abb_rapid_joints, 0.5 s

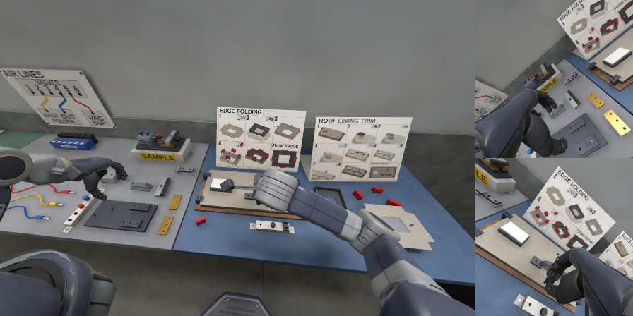R joints 16 58 -70 117 26 -112 69, 418 -24 133, 0 0 -100, 100 2 0, 10, tips 15 33 124, 24 58 126, 6 57 125, -9 41 57, -21 41 52. L joints 103 70 -61 115 79 -87 3, 362 429 200, 0 0 -100, -100 0 0, 61, tips 15 -9 124, 24 -84 125, 7 -84 125, -10 -41 66, -21 -39 59. Torso joints 592. Base. Head 7 43. Camera 114 12 596, 72 9 -68, 12 -99 0
T_ROB_R: MoveAbsJ [16.3,57.6,-69.9,116.9,26.0,-112.1,68.7], vmax, fine, tool0;
T_ROB_R: g_MoveTo 9.6;
T_ROB_R: Set_thumb [14.7,33.0,124.5];
T_ROB_R: Set_index [24.2,57.7,125.5];
T_ROB_R: Set_middle [6.1,57.5,125.3];
T_ROB_R: Set_ring [-9.5,41.0,57.2];
T_ROB_R: Set_little [-21.4,40.6,52.1];
T_ROB_L: MoveAbsJ [102.7,69.6,-60.7,114.5,78.7,-87.1,2.9], vmax, fine, tool0;
T_ROB_L: g_MoveTo 60.6;
T_ROB_L: Set_thumb [14.6,-8.6,124.0];
T_ROB_L: Set_index [23.8,-84.4,125.2];
T_ROB_L: Set_middle [6.6,-83.9,124.9];
T_ROB_L: Set_ring [-9.8,-40.7,65.8];
T_ROB_L: Set_little [-21.2,-38.8,59.4];
Set_torso [591.8];
Set_base [0.0,0.0,0.0];
Set_head [6.9,43.1];

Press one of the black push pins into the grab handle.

T_ROB_R: MoveAbsJ [10.9,59.3,-69.7,99.7,23.9,-100.1,65.9], vmax, fine, tool0;
T_ROB_R: g_MoveTo 0.0;
T_ROB_R: Set_thumb [16.7,49.0,118.5];
T_ROB_R: Set_index [21.7,48.9,122.6];
T_ROB_R: Set_middle [6.0,50.5,122.3];
T_ROB_R: Set_ring [-10.5,41.8,56.5];
T_ROB_R: Set_little [-21.1,40.8,51.8];
T_ROB_L: MoveAbsJ [102.8,69.6,-60.7,114.6,78.8,-87.2,3.0], vmax, fine, tool0;
T_ROB_L: g_MoveTo 60.3;
T_ROB_L: Set_thumb [14.6,-8.9,123.7];
T_ROB_L: Set_index [23.8,-84.4,125.3];
T_ROB_L: Set_middle [6.6,-83.8,125.0];
T_ROB_L: Set_ring [-9.9,-40.4,65.0];
T_ROB_L: Set_little [-20.6,-39.0,58.7];
Set_base [0.1,-0.1,0.0];
Set_head [6.8,43.1];
